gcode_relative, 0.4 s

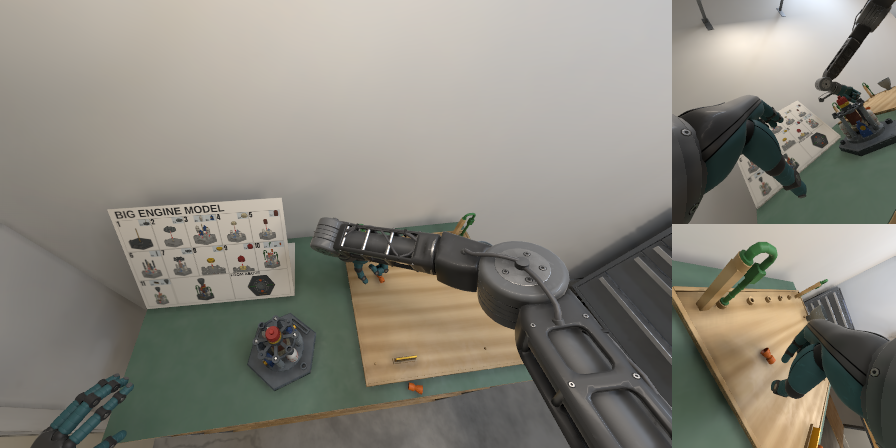R 552 -154 67, -35 -14 -92, 38 -93 0, 20, tips 15 22 124, 15 71 125, 6 43 75, -10 40 66. L 299 376 150, 64 -42 -64, -55 34 -76, 96, tips 15 12 123, 21 -106 124, 4 -106 125, -13 -107 122. Base. Camera 235 -9 721, 62 -8 -78, -12 -99 0

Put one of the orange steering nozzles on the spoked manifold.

T1 G91 G1 X14.3 Y-26.5 Z-16.1 A-0.8 B2.0 C-6.4 S19.8
